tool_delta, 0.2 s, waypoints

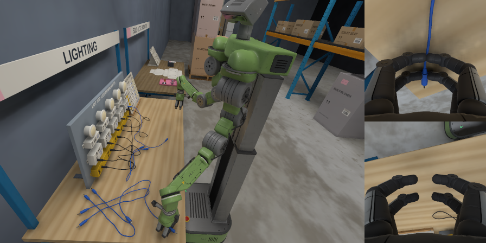R 42 717 1342, 0 100 0, -17 0 -99, 22, tips 18 -19 131, 18 19 131, -18 19 131, -18 -20 131. L 15 856 409, 0 100 0, 52 0 85, 0, tips 18 8 131, 18 -5 131, -18 -12 129, -18 11 129. Base. Camera 1636, 5 54 84, 100 -10 0

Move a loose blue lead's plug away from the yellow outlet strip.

R500501500500500500499t500500500i500500500m500501500r500500500 L500500481500500500526t500513499i500483499m500490501r500511501 B500500500
